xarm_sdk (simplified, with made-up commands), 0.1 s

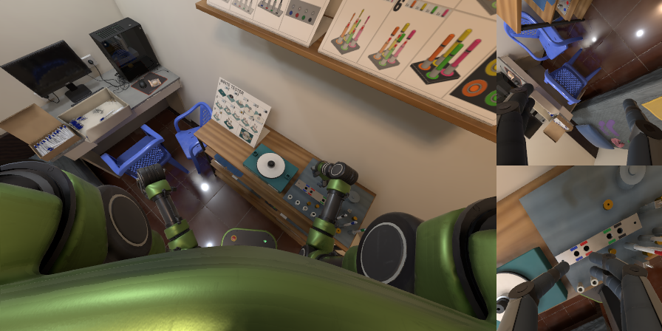R 442 -331 173, 4 -14 -99, -85 -53 4, 28, tips 0 -23 145, 12 22 147, -12 23 146. L 327 461 215, 42 39 -82, -90 5 -44, 126, tips 0 75 145, 12 -74 147, -12 -74 147. Base. Camera 94 5 981, 44 4 -90, 8 -100 0
right.set_servo_cartesian([442.1, -331.2, 173.4, 177.6, -8.0, -57.6])
right.set_gripper_position(192)
right.move_thumb(0.0, -23.1, 145.3)
right.move_index(11.5, 22.2, 146.6)
right.move_middle(-11.5, 22.5, 146.2)
left.set_servo_cartesian([326.7, 461.4, 214.9, -151.9, 21.7, -82.1])
left.set_gripper_position(850)
left.move_thumb(0.0, 75.2, 145.4)
left.move_index(11.5, -74.0, 146.6)
left.move_middle(-11.5, -74.0, 146.6)
base.move(0.0, 0.0, 0.0)

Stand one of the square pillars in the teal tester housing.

right.set_servo_cartesian([401.2, -406.4, 184.0, 177.0, -11.4, -75.5])
right.move_thumb(0.0, -23.4, 145.3)
right.move_index(11.5, 22.0, 146.7)
right.move_middle(-11.5, 22.3, 146.5)
left.move_index(11.5, -74.1, 146.5)
left.move_middle(-11.5, -74.1, 146.5)
